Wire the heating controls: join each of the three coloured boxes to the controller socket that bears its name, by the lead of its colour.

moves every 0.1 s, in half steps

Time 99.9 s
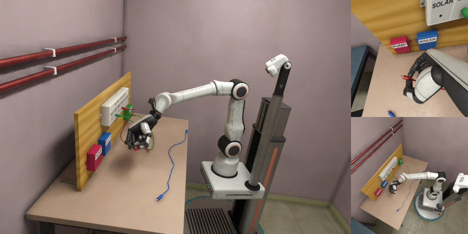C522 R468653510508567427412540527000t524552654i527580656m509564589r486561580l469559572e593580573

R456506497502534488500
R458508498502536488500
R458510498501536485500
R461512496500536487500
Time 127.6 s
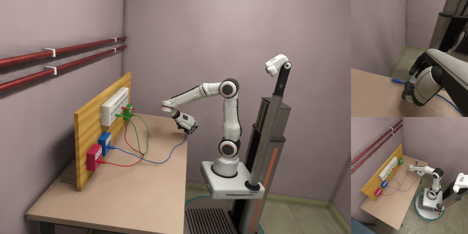C522 R541681649510586551599497486014t525542654i525591656m509562606r486557594l470556584e584581582

hold
hold
R500506511
R501514526
R503520537
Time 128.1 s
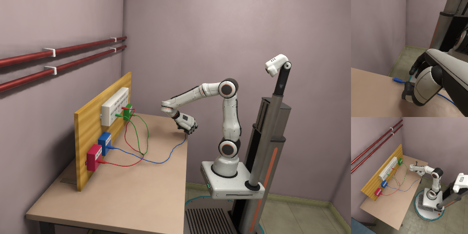C522 R541683652510586551599496486014t525542654i525591656m509562606r486557594l470556584e582581583

R507524541
R504530536500500500500
R503532527
R503526514
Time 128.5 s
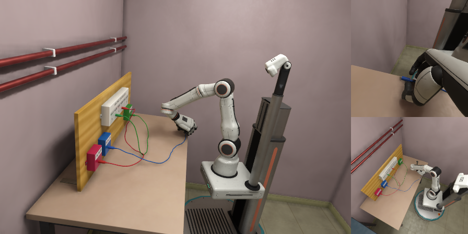C522 R542689659511586550599496485014t525542654i525591656m509562606r486557594l470556584e578583587

R502518505
R501508503
hold
hold
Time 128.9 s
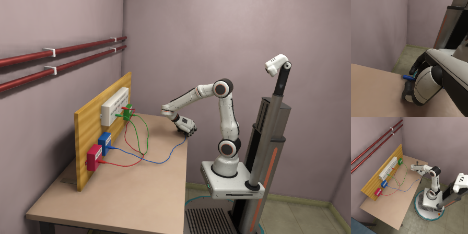C522 R542692660511586551599496486013t525542654i525591656m509562606r486557594l470556584e577583588

hold
Rt500507501i501495500
hold
Ri500495500
Rt499502500i500495500
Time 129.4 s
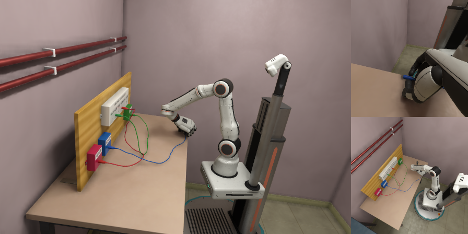C522 R542692660510586550599496486005t525548655i525586656m509562606r486557594l470556584e577583588

Rt499501500i500495500
Rt499502500i501495500
Rt499503500i501495500
Rt499504500i500495500
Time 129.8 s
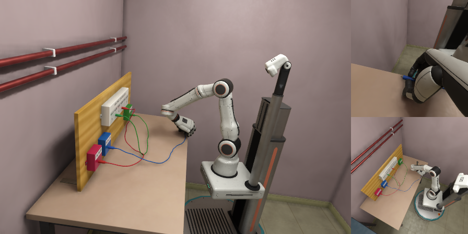C522 R542692660510586550599496486000t525550655i526581657m509562606r486557594l470556584e577583588

Rt499501499i500499499
Rt500504498i501496497m500500497r500500497l501500498
Rt501507496i502492495m500499495r500500496l501501496
Rt500508496r500500496
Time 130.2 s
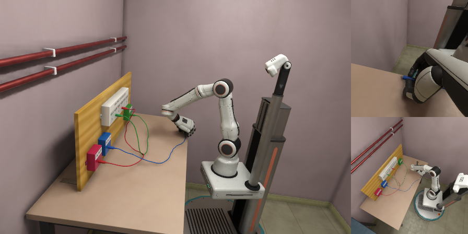C522 R542692660511586550599496486000t525551654i526579656m509562603r486557591l470556582e577583588

Rt500506498i501494498m500500495r500500496l501501496
Rt500503499i500497499m500500495r500500496l501501497
Rm500500496r500501496l500501497
Rm500500496r500501496l500500497
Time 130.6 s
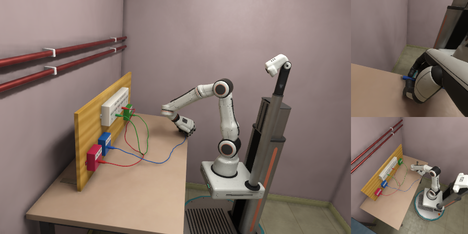C522 R542692660511586550599496486000t525551654i526579656m509562596r486557586l470558577e577583588

Rm500500496r500501496l500501497
R499488497m500500496r499501496l500501497
R495466496502498501500m500501496l500501497
R484444492506492500500t500504499r499502498l500501498
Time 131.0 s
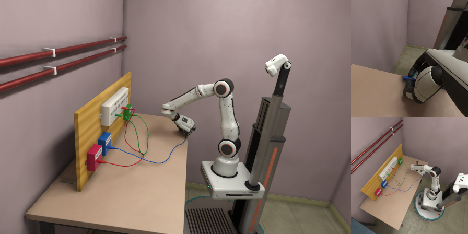C522 R542689660510585551599496486000t525551654i526579656m509562591r486558581l469559573e578583587

R468432484511484500500
R453436477516476502500t501505498i501495498m500501499r500502499
R446448474520472503500t501506497i501494497
R442462473520470503500t501507497i501493497
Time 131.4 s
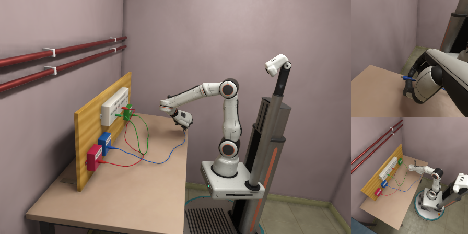C522 R532675656500580561600498502000t525551654i526579657m509564589r486560580l469559572e584581581

R440470472519468505500t501508497i501493496
R440474472517468506500i501492496
R438472471517468506500t501509496
R434468470515466505500t501510496i502491495
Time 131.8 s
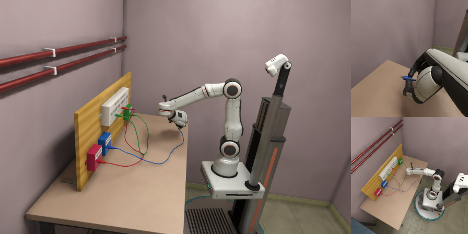C522 R519669651484572568597500523000t525551654i526579656m509564589r486560580l469559572e587580577

R433464467511466504500
R431460467509464503500
R427456465508464503500
R426454463504464499500
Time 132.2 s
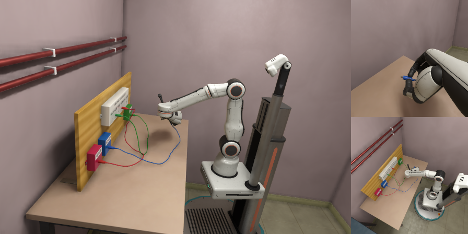C522 R503661644465565568588499547000t525552654i526579656m509564589r486560580l469559572e590580575

R424450462503462499500
R426446463501462496500
R426444463502464494500
R426446463500464494500t501508497i501492497
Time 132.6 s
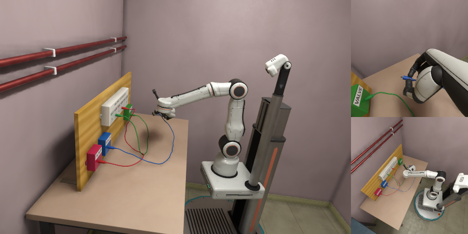C522 R484648634449565556571495571000t525552654i526579656m509564589r486560580l469559572e593580575

R431448467498462493500t501509496i501491496
R439450469496462492500t502510496
R446452472493464491500
R453458477491466490500
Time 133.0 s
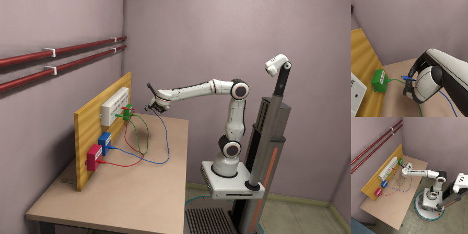C522 R470638626441571539549492587000t525552655i526579657m509564589r486560580l469559572e595579575

R461462479488466487500
R468468484486468484500
R469472487486470484500
R459480489488472485500
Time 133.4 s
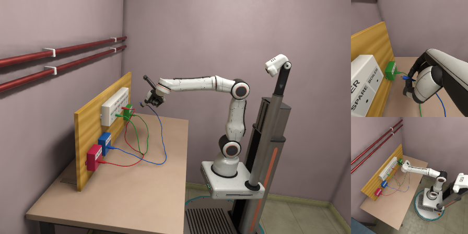C522 R462632621443580519527496596000t525552655i526579657m509564589r486560580l469559572e595579575

R439486493490472486500
R435496498491480488500
R442504502496488494500
R463506503
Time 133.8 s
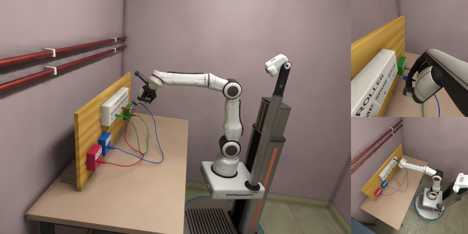C522 R449631619450586506512500599000t525552655i526579657m509564589r486560580l469559572e584581576

R487502502499500502500
Rt501508496i501492496
R504498501t501505498i501495498r499501499
Rt501504498i501496498
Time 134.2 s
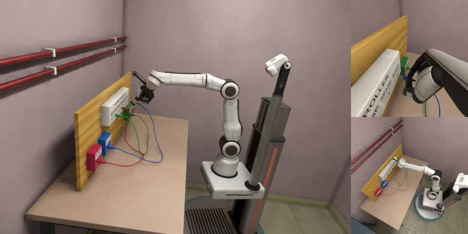C522 R447632619449586506512500599000t525551655i526579657m509564589r486561580l469559572e582581576

hold
hold
R504498501
hold
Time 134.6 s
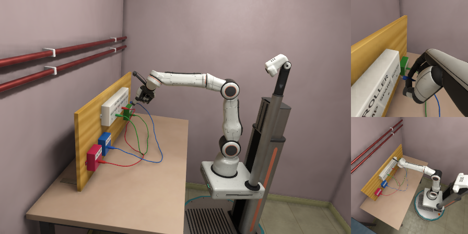C522 R447632619449586506512500599000t525551655i526579657m509564589r485561579l469560572e582581576

hold
hold
R496496501499500496500
R489494502499500491500
R484498503499500491500
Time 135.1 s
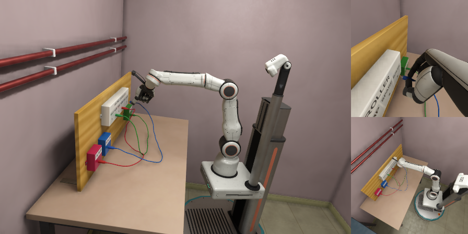C522 R446631620452587506512500599000t525551655i526579657m509564589r485561579l469560572e580582576

R484500503500500494500
R487498502
R492496499
R496498499
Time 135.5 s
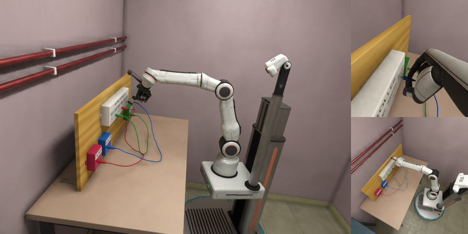C522 R443631620454589506512500599000t525551655i526579657m509564589r485561579l469560572e575583576

Rt501505498
Rt502506497i501494497
Rt502507497i501493496
Rt502510496i502490495m500500501r500500501
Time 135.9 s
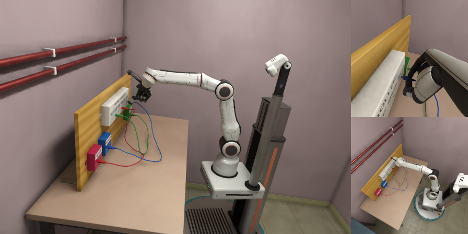C522 R443631620454589506512500599000t525551654i526579657m509564589r485561579l469560572e575583576

Rt503517492i503484491m500500502l501499501
R497498501t504524488i505478487m500500501
Rt504524487i505478486
Ri505477486m500500499r500500499
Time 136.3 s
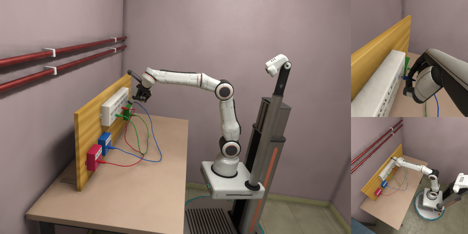C522 R443631620454589506512500599000t525552655i526579657m509564590r485561581l469559573e575583576

R496500501l500501499
hold
R494500500
R491500501
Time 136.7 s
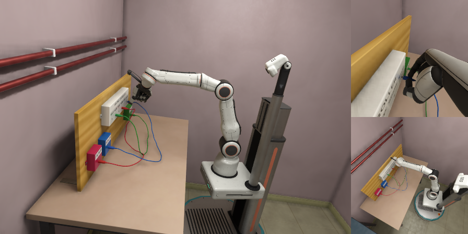C522 R443631620454589506512500599000t525552655i526579657m509564590r486561580l469560572e575583576

R489500500
R489500500
R487500502
R485502501
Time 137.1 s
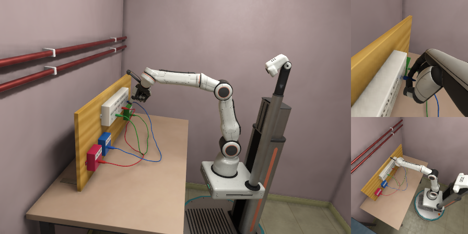C522 R441631620454589506512500599000t524552654i526579657m509564590r486561580l469560572e573584577

R485502501
R485500501
hold
hold
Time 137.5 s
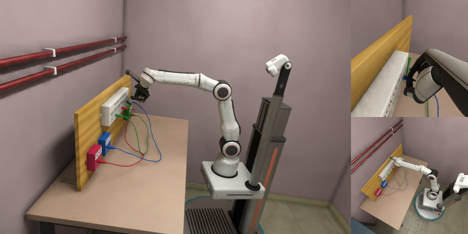C522 R440631620454589506513500599000t523552654i526579657m509564590r486561580l469560572e572584577

Rt505523487r500501499
hold
hold
R493498502
R497498501
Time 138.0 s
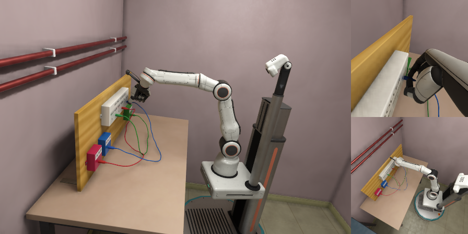C522 R440631620454588506513500599000t523552654i526579657m509564590r486561579l469560572e572584577

R504498501
R508496501
hold
R506496500
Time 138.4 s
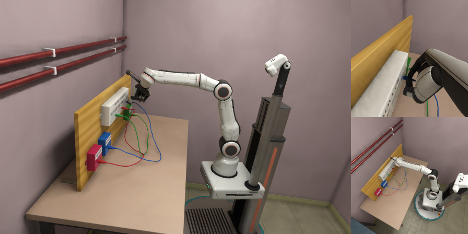C522 R441631620454589506512500599000t524552655i526579657m509564590r486561579l469560572e573584577

hold
hold
R504498501
hold
hold
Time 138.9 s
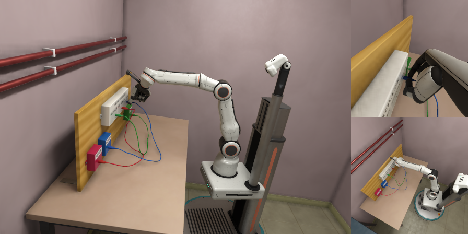C522 R441631620454589506512500599000t524552655i526578657m509564590r486561579l469560572e573584577

hold
Rt502515493i503486492
Rt500503499i500497499
Rt500499500i500501500
Rt500498500
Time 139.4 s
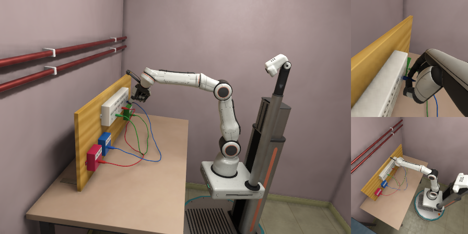C522 R441631620454589506512500599000t524551655i526579657m509564590r486561579l469560572e573584577

Rt500498499i500502499
R503498499t500498500i499502500
Rt500494500i499509500m500499505r500498503l501498503
Rt500495500i499507500m500498509r500499505l500498505
